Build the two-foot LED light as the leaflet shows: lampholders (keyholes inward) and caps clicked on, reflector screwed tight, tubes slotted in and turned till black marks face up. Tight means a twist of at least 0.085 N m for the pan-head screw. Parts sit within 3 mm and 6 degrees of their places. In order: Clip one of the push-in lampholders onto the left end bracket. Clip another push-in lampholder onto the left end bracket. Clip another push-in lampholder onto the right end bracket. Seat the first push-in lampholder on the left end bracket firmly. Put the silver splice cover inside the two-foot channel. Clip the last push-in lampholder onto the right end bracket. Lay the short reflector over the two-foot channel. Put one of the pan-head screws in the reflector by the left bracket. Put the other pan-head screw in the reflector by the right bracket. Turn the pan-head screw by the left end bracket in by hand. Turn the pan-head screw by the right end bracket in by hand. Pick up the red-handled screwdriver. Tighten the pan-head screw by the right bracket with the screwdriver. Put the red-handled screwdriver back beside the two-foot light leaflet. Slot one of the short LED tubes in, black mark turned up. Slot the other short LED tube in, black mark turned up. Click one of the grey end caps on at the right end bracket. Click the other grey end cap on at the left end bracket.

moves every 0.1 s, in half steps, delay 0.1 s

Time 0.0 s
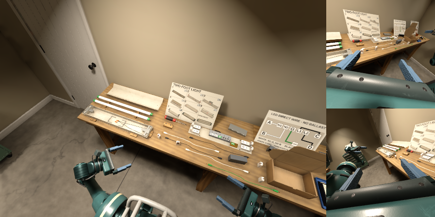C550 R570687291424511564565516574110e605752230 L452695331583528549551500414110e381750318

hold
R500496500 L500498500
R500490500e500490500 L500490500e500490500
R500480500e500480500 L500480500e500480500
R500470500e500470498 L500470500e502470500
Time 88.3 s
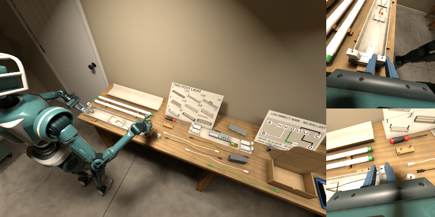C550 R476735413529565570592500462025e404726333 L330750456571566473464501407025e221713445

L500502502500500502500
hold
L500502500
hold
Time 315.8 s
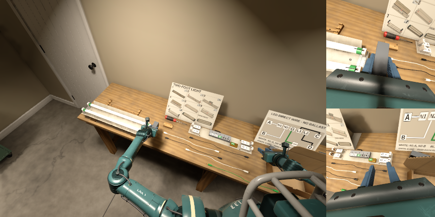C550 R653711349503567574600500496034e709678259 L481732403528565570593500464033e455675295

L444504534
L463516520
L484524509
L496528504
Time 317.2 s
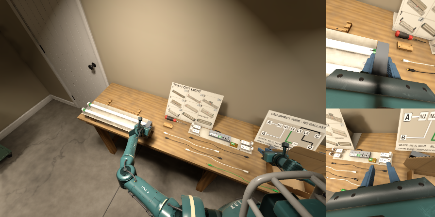C550 R654711349503567574600500496034e709678259 L471742409528565571593500463033e461683300

L500510500
L500510500
L500510500
L500512500
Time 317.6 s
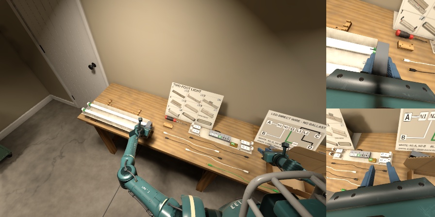C550 R653711349503567574600500496034e709678259 L471744409528565571593500463033e461684300

L500512500
L500510500
L500512498
L498516498
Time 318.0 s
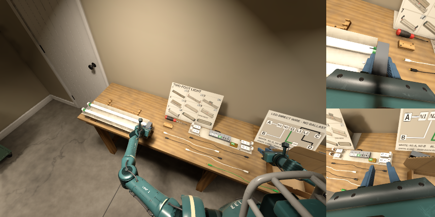C550 R654711349503567574600500496034e709678259 L471745410528564571593500463033e462685300

L498514498
L498512498
L498512498
L498518498
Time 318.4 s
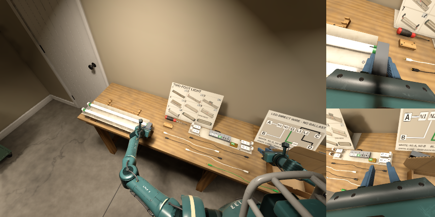C550 R654711349503567574600500496034e709678259 L471747410528564571593500463033e463686301

L498522498
L498526498
L498528498
L498534496
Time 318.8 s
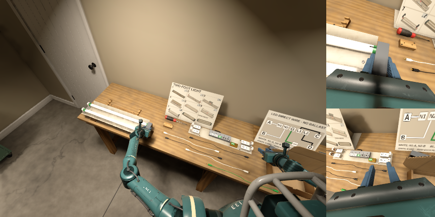C550 R654711349503567574600500496034e709678259 L471748410528564571593500463033e464687301

L498538496
L498506504500500500500
L498506504498500500500
hold
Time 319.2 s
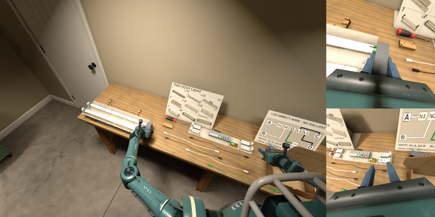C550 R654711349503567574600500496034e709678259 L471748410528564572593500463033e463687301

hold
hold
hold
L498500502
L498496502
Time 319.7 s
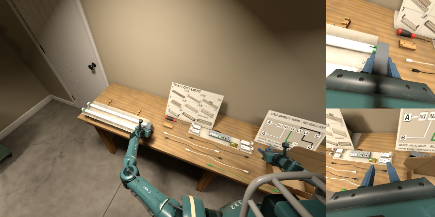C550 R654711349503567574600500496034e709678259 L471748410528564572593500463033e463687301

L498494502
hold
hold
L500500500500500500500
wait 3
L500500500500500500512
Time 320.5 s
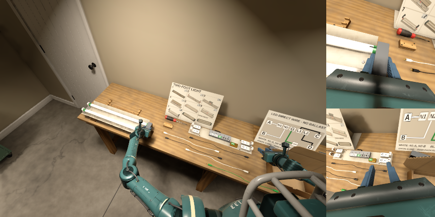C550 R654711349503567574600500496034e709678259 L471748410528564572593500463033e463687301

hold
hold
hold
L498488498
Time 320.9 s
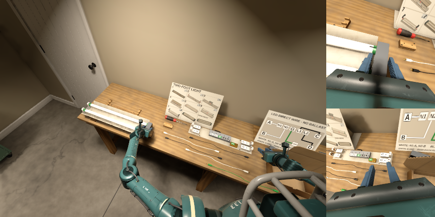C550 R654711349503567574600500496034e709678259 L471748410528564572593500463045e463687301

L494462492498500500500
L505440484498504500507
L537434480500514500500
L573448479500524500500
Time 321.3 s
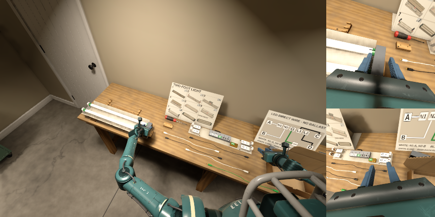C550 R653711349503567574600500496034e709678259 L474737407531564570591500459052e458680297

L601470482500532498500
L615490487500534498500
L621498489500536498500
L621498487502536498500
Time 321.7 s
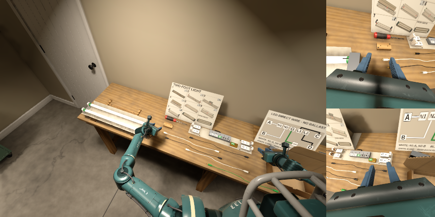C550 R653711349503567574600500496034e709678259 L497733404547564561579500439052e459680299

L619498485502536498500
L619498487500536498500
L617498487500536498500
L617498487500536498500e542508542
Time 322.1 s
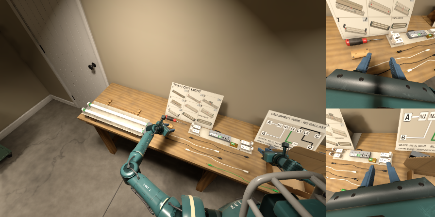C550 R654711349503567574600500496034e709678259 L522733401562563547560499420052e466684306

L617498485500536498500
L617498485502536500500
L615500485502536500500
L611498487500534498500
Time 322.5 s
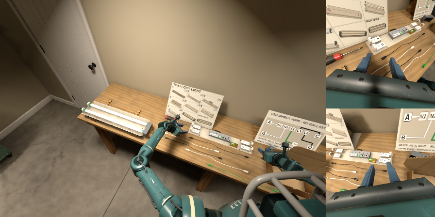C550 R654711349503567574600500496034e709678259 L547733398573562529537500407052e477686315

L609496487500532498500
L597498488502530498500
L572498491502522500500
L546500494500514500500
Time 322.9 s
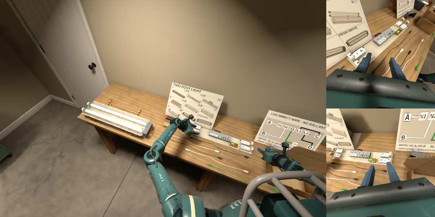C550 R654711349503567574600500496034e709678259 L567733396578562513517500401052e492688322

L520500497
hold
L498498500500500500500
hold
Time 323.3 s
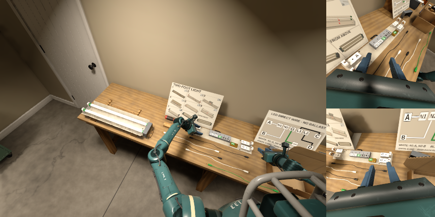C550 R653711349503567574600500496034e709678259 L570733395578562511514499401052e494688323

hold
B500500498
B502499492
B504497481
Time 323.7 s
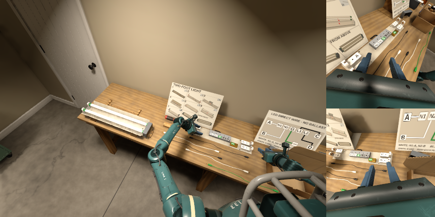C550 R654711349504567574600500495034e709678258 L571732396578562510513499401052e495688324

B506496468
L504502500 B508494457
B511493448
B512492440
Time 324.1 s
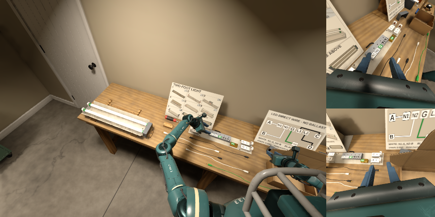C550 R670711342512567573599500483034e714678245 L593732398579562501501499400052e509688336

B513491432
B514490427
B515489421
B515488420
